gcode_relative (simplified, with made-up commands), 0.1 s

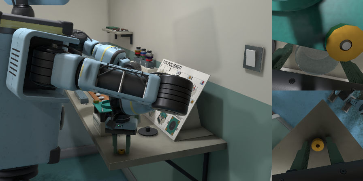R 286 -179 15, 0 0 -100, -71 71 0, 35. L 501 58 46, 0 0 -100, 25 97 0, 103. Base. Camera -271 -1024 529, 57 78 -27, 81 -59 1

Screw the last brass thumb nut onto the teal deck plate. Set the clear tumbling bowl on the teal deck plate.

T1 G91 G1 X0.0 Y0.0 Z0.0 A0.0 B0.0 C0.0 S15.1
T2 G91 G1 X0.0 Y-0.1 Z-0.4
